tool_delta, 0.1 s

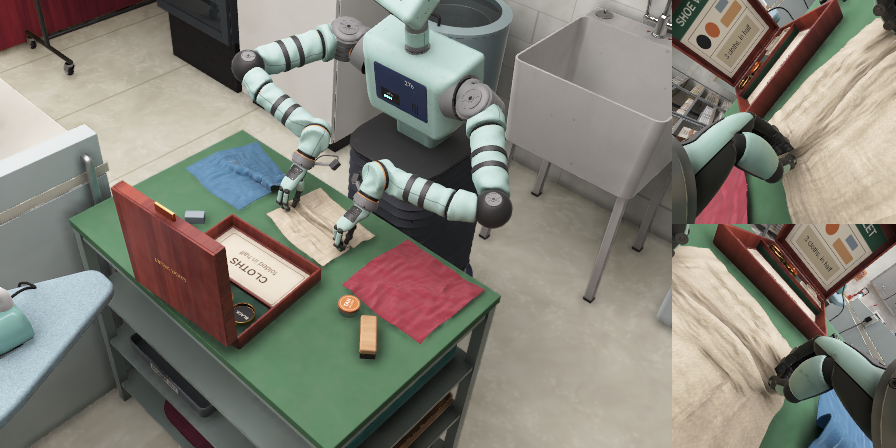R -73 1288 1499, -2 100 -2, -71 -2 -71, 5, tips 17 34 102, 17 54 105, 3 50 104. L 70 1290 1357, -1 100 -1, 71 1 70, 2, tips 13 -34 101, 17 -44 102, 3 -52 102. Base. Camera 2100, 3 67 74, 100 -4 0

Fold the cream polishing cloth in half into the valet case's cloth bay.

R500498507502499500504t496495502i500497499m500502501 L499501505499500500498t501499501i500502501m500501502 B500500500
